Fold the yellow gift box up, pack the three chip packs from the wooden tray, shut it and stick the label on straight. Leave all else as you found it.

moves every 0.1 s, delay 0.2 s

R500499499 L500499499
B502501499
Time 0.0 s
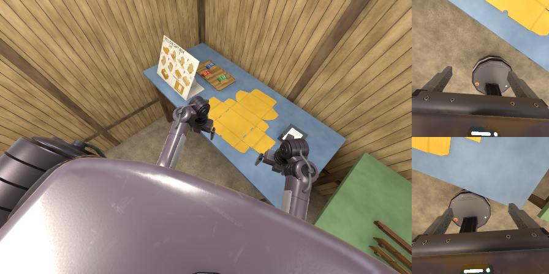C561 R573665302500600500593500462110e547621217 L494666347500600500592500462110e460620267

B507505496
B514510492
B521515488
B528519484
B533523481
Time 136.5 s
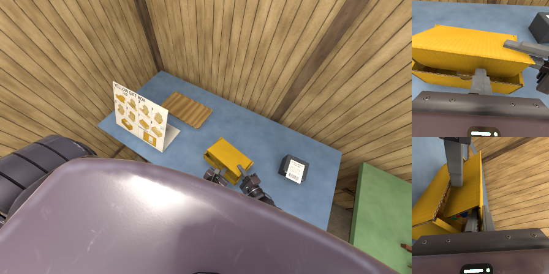C561 R542688312459518590522407528008e572616198 L526695310552558563577500436000e430616241

L490482496498504502500
L482465494494507505500
L485461502491505507500
L494469514489502509500
R499501498 L509489526491501509500
R500501499500499500510 L520507532493500507500
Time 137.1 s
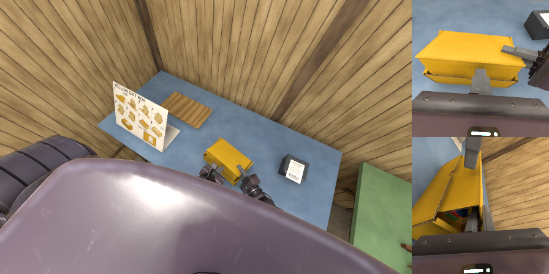C561 R542688312459518589522407529008e573616198 L521683309552566555573500431000e420612241

R500501498500499500503 L516509522496500504500
R495497497501499501514
hold
R498497497
hold
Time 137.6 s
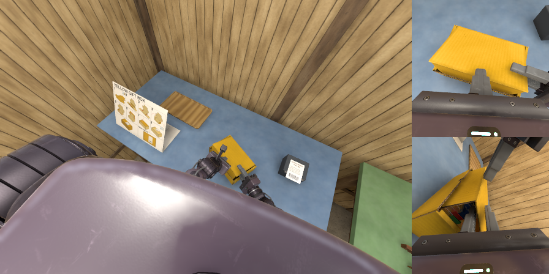C561 R541689311459518589522407529018e572616197 L526682320544577546572500431000e427617248

hold
hold
R501499498
R506497486
R512494473
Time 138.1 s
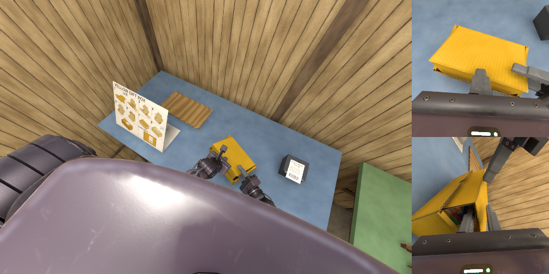C561 R542688311458518589521407529022e573616198 L526683320545576546572500431000e428617249

R515492466
R514493468 L499502499500500501500
R508496481 L497509497497500503500
R502498495 L496518495495500505500
R499500500 L496523496494500506500
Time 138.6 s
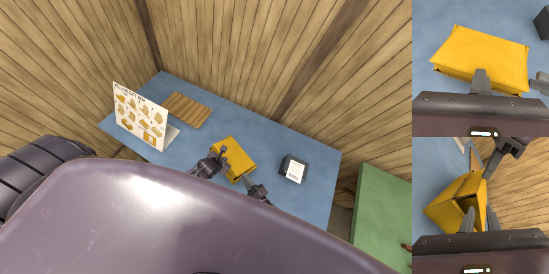C561 R548686298458518589521407529022e577611187 L526683321544577547572500431000e428617249

L497523497493500506500
L498520498494500505500
L499515499496500503500
L499508499498500502500
hold
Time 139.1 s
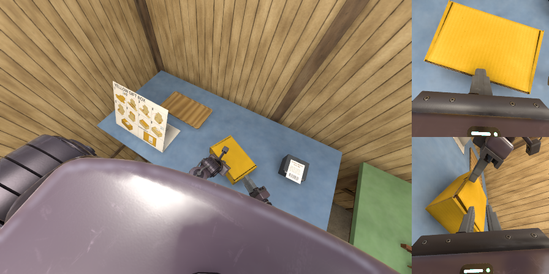C561 R548685297458518589522407529022e577610186 L525694319536585538572500431000e434619251

hold
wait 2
R500500500
R501500500
hold
L499500499
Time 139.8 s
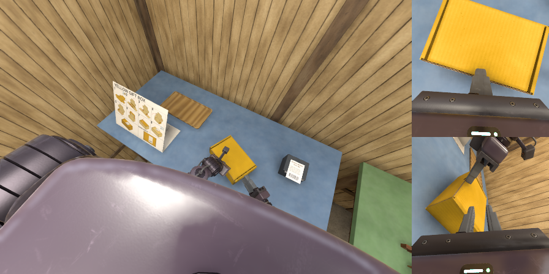C561 R548685297458518589522407529022e577610187 L525696319534587536572500431000e435619252

hold
hold
R499500493500505499500e487499491 L505488503500508500500
R500500487501511498500 L510477507500515500500
R500500484501513498500 L511476512500518500500
R501499485500513497500 L509482513499519501500
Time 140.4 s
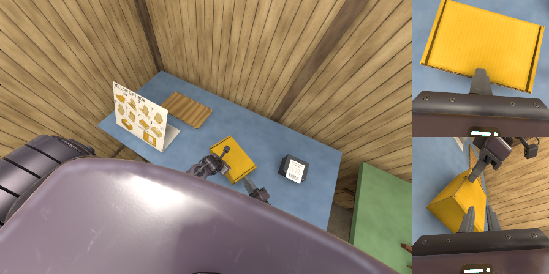C561 R549686295463518591522407528022e575610185 L526693320537587533566500425000e434619252

R502500486500513498500 L508487516499518503500
R503500488501513498500 L507490518498517505500
R502500489501513498500 L507492520498518505500
R502500490500514498500 L507493521498518505500
R502500492500514498500 L505494523498517505500
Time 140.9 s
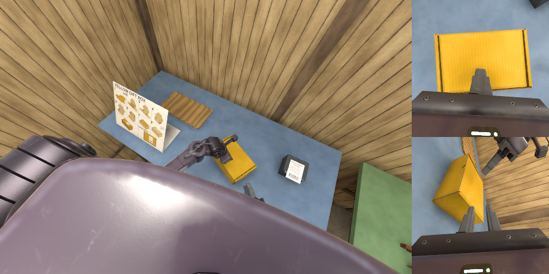C561 R550686288487518597524405521022e562608176 L531685329541590518538501407000e440621261

R502499494501512498503 L504495525498517505500
R504500496501507498500 L504497528499518506500
R507500498500502498500 L504497528499517505500
R516500498500498499500 L502498517499510503500
R524501497500496499500
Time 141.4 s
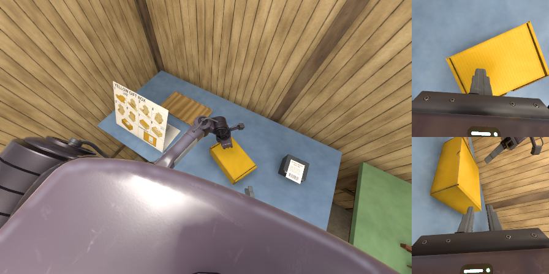C561 R553686285507518598524404516025e550606174 L535683343535594502504501400000e456619279

R533501496500496499500
R539501495500496499500
R545501496500495499500
R550502496499495499500
R553502497500496499500
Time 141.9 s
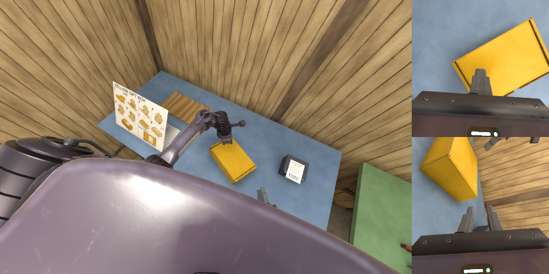C561 R569687283500518598521404518025e560606173 L535683345533594500499500400000e459617285

R553503496500496499500
R552503495500496498500
R550503495500495498500
R547503497499495499500
R542504498499496499500
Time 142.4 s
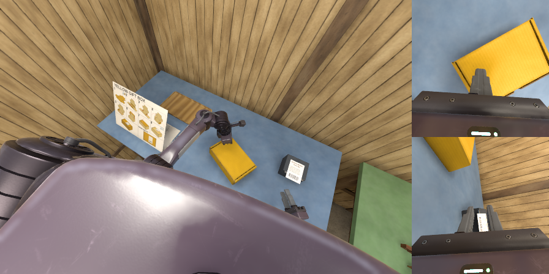C561 R598689281492518598517403520025e577605178 L534683345533594500499500400000e459617284

R535505498500496499500
R528505499500496499500
R518505501499496499500
R509507504499496499500
R502510512
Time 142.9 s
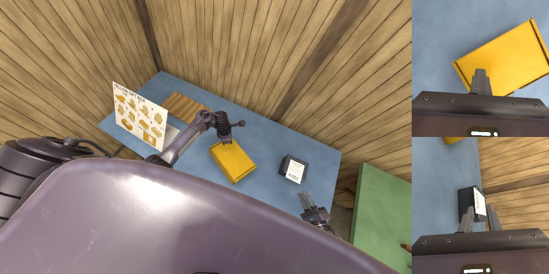C561 R618692280485519597514403521025e591605191 L534683345533594500499500400000e458617284

R497513520
R495511518
R496506511
R497502504
hold
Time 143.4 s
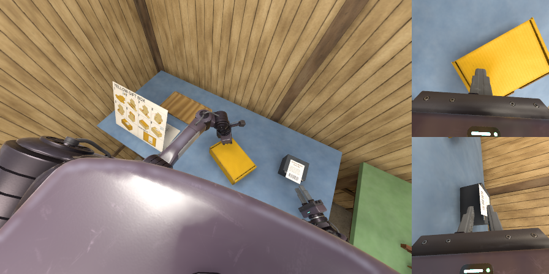C561 R619698287482520596513403522025e593609205 L534683345533594500499500400000e458617284

hold
hold
hold
hold
R498498500
hold
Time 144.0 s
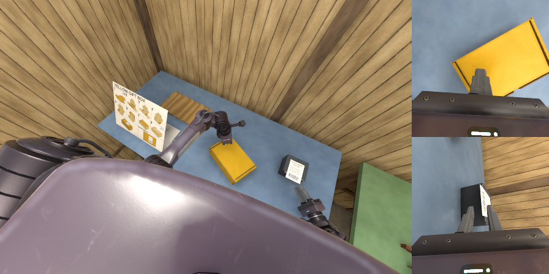C561 R619698288482520596513403522025e593609207 L534683345533594500499500400000e458617284

hold
hold
R497499509
R495499519
R494499524
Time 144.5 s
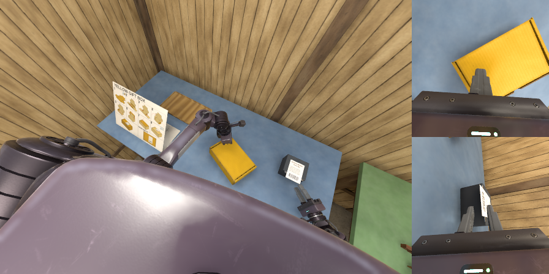C561 R619698288482520596513403523025e593609207 L534683345533594500499500400000e458617284

R494499521
R496499513
hold
hold
R499498498500500499475
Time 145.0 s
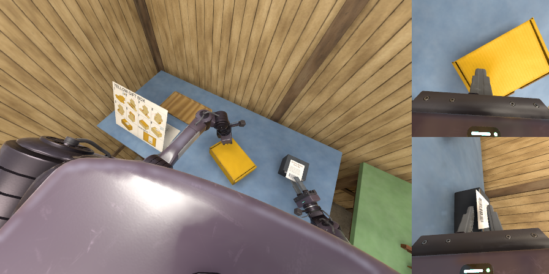C561 R617698298482520596513403523025e592610212 L534683345533594500499500400000e458617284

hold
hold
hold
hold
hold
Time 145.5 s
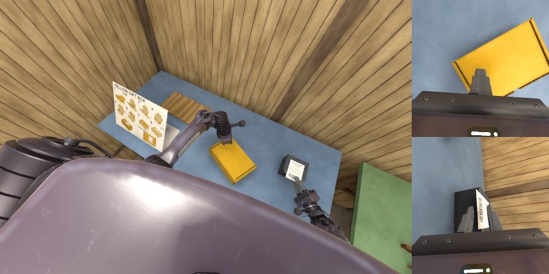C561 R617698298482520596512403523025e592610212 L534683345533594500499500400000e458617284

hold
hold
hold
hold
hold
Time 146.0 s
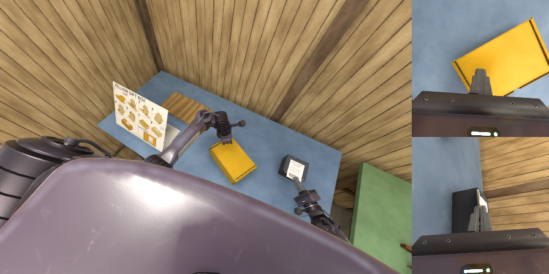C561 R617697299482519597512403521000e592610213 L534683345533594500499500400000e459617284

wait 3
R499498499
R499491499498500501500
R499479498497500502500
R499469496496500502500e512483457
R499464493497500502500
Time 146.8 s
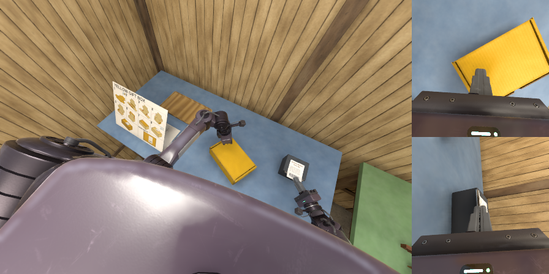C561 R617696298482520596513403522000e592610209 L534683345533594500499500400000e459617284

R494465495498501501500
R476478500499503500500
R456491505500506500500
R449497506501508500500
R449497506501509500500
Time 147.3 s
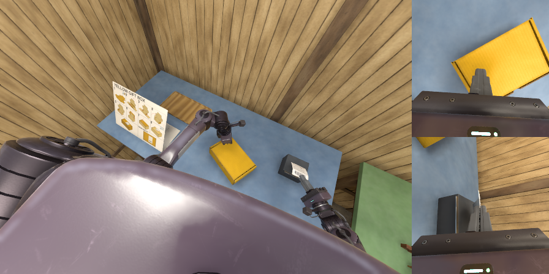C561 R613680297484525596515405527000e595601188 L534683345533594500499500400000e458617284

R451498506501509500500
R453498506501508500500
R454499506500508500500
R456499507500509500500
R457499508500509500500
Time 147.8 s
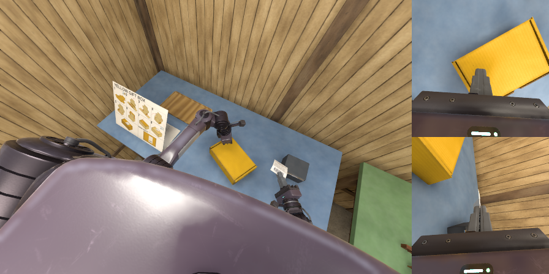C561 R587679301499524597520405523000e579606180 L534683345533594500499500400000e459617284

R457499508500508500500
R458499508500508500500
R460499508500508500500
R462500509500508500500
R463500510500508500500
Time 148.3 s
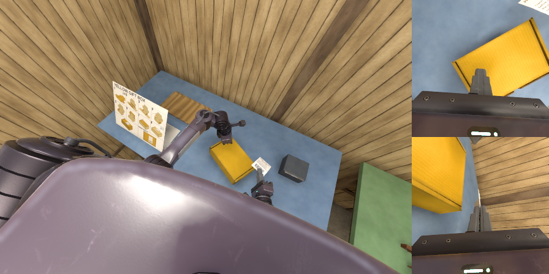C561 R564679305515524596523405520000e560611181 L535683345533594500499500400000e459617284

R464500513500507500500
R466501516500505500500
R471503521
R477505524
R484504520
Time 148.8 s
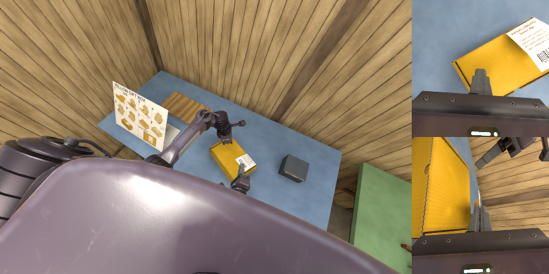C561 R544679312527524593526405517000e541614189 L535683345533594500499500400000e459617284

R490502511
R496500504
hold
hold
hold
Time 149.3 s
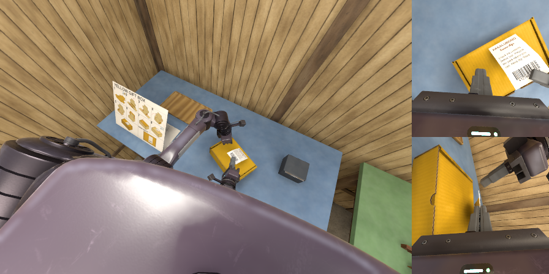C561 R536681321528524593526405517000e536616198 L535683345533594500499500400000e459617284

R500500499
hold
hold
Re505501503
Re510503505 L500499499
R499504498 L503501497
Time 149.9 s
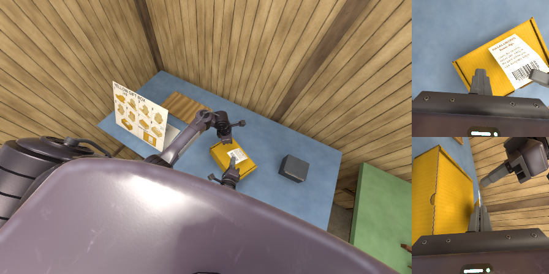C561 R536681321527524593526405517000e536617199 L535683345533594500499500400000e459617284

R498511497 L507503493
R495514496 L510504489
R493515495 L511505488
R493515494 L516507483
R494515494 L523512474
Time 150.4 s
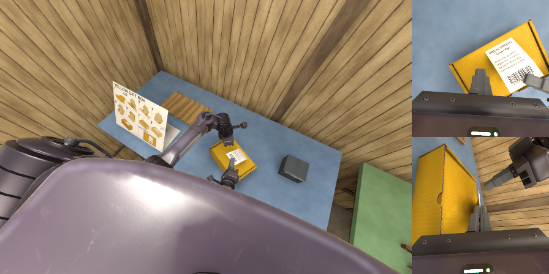C561 R535685320527524593526405517000e537618202 L537684343533594500499500400000e460617283

R496512496e500502512 L524518471
Re502502508 L518522475
R500501499 L511520484
L504515493
R499499499500500500515 L500508498
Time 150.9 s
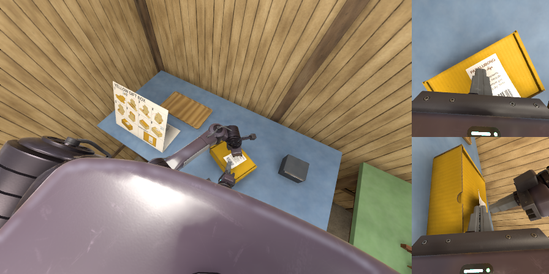C561 R532692319527524593526405517000e536618207 L548693331533594500499500400000e461617281

L498506499
hold
hold
hold
hold
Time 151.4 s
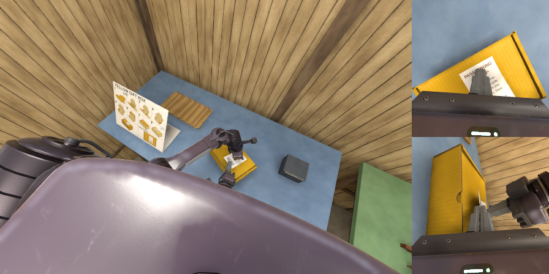C561 R533692319528524593526405517000e536618207 L549696330534594500499501400000e462617282

hold
hold
R501500500
hold
hold
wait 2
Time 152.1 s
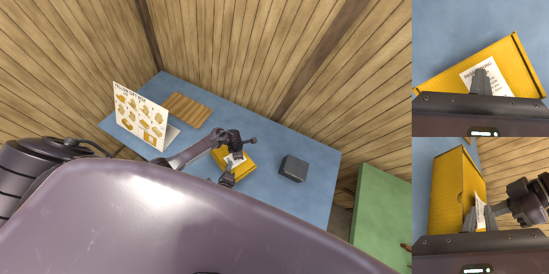C561 R532692319527524593526405517015e536618207 L549696330534594500499500400000e463617282

hold
R501501500
R502501500
hold
hold
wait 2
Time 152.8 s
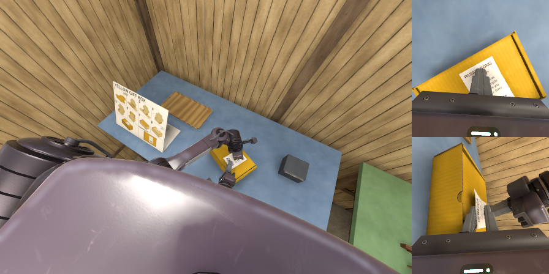C561 R533692319527524593526405517015e536618208 L549696330534594500499500400000e463617282

Re505502503
Re508503505
R498500497
R492499492
R487499484500501500500
R485497478
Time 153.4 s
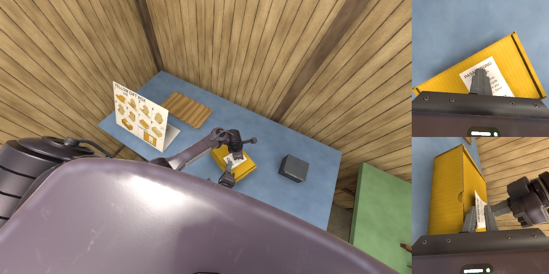C561 R532692318527524593526405517015e538619208 L549696330534594500499500400000e462617282

R486497477
R491498483
R496499490
hold
R500499499
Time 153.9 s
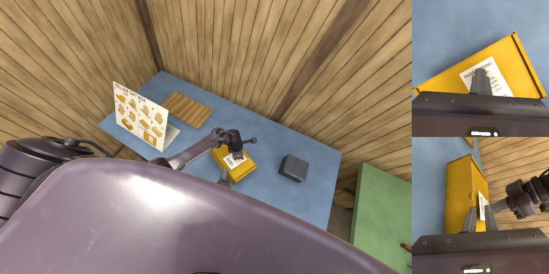C561 R525691309528524593526405517015e535617203 L550696330534594500499501400000e463617282

hold
hold
R503495489499500502518 L497498498
R507489478497500505536 L495491496
R509485473496500506500e523493464 L486490489
R512483473497500506540 L477496482
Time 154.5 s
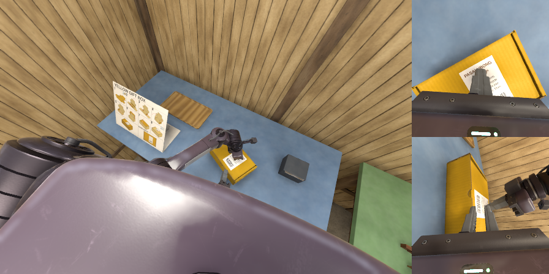C561 R526690304528526592528406518015e536616198 L549695329533594500499500400000e462617281

R516483473497500506540 L481507486
R518484476496500506540 L492513495
R512490487497500504532 L498510500
R505497497 L499503501
L498497500
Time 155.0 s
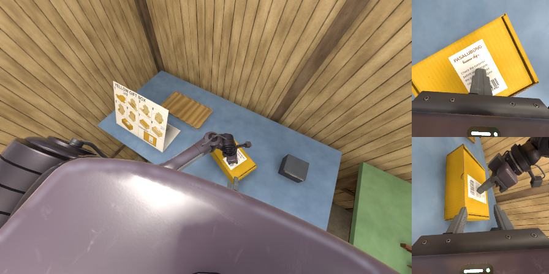C561 R534681292524536590539411525056e549611180 L542696325534594500499500400000e455620277

L495491498
L485491490
L475497483
L480506486
L491512494
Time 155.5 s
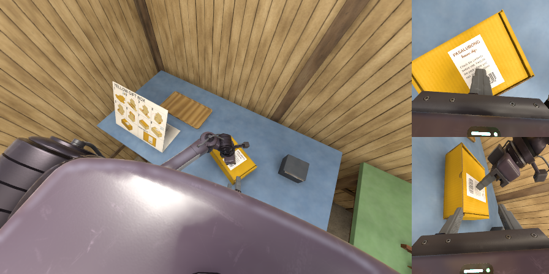C561 R534681291524537590539412526070e550610178 L537694321533594500499500400000e451620273

R500500500 L498510499
L501504500
hold
hold
L499483499499500500510
L497463499499500500527
